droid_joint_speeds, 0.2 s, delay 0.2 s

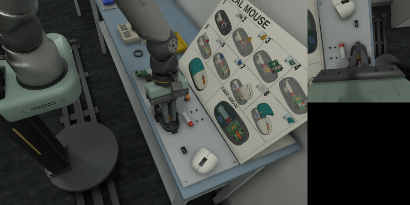R joints 53 28 21 127 -65 31 -66, 365 -311 27, -1 -37 -93, -100 2 0, 11. Torso joints 487. Camera 188 -604 558, 23 55 -80, 92 -38 1

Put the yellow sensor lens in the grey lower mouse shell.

[0.00, 0.00, 0.00, 0.00, 0.00, 0.00, 0.00, 0.92, 0.000]
